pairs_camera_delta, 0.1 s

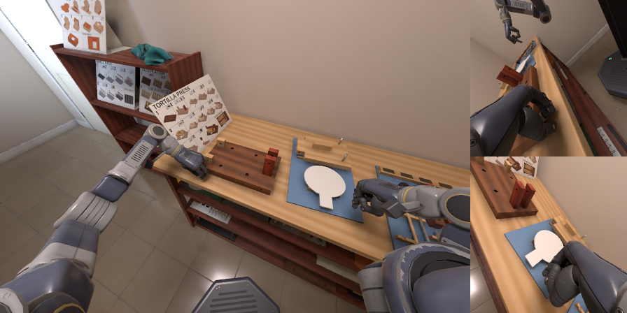R 365 148 471, 0 70 71, -9 -71 70, 0, tips 21 44 80, 17 48 124, 6 44 75, -10 40 66, -22 38 59. L -158 80 687, 19 61 77, -91 -18 37, 14, tips 15 -32 124, 24 -61 125, 6 -61 126, -10 -40 66, -22 -39 59. Base. Camera 573, 0 -70 -72

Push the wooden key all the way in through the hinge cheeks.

R: position x=+0 y=+0 z=+1 rotation rx=-0.1 ry=+0.0 rz=+0.0 thumb thumb_x=+0 thumb_y=-1 thumb_z=+0 index index_x=+0 index_y=+0 index_z=+0 middle middle_x=+0 middle_y=+0 middle_z=-1 ring ring_x=+0 ring_y=-1 ring_z=+0 little little_x=+0 little_y=+0 little_z=+0 | L: position x=-1 y=-2 z=-3 rotation rx=+0.1 ry=-0.1 rz=-0.1 grip=-1 thumb thumb_x=+0 thumb_y=+0 thumb_z=+0 index index_x=+0 index_y=+0 index_z=+0 middle middle_x=+0 middle_y=+0 middle_z=-1 ring ring_x=+0 ring_y=+0 ring_z=+0 little little_x=+0 little_y=+0 little_z=-1 | base forward=+0 left=+0 turn_left=+0.0
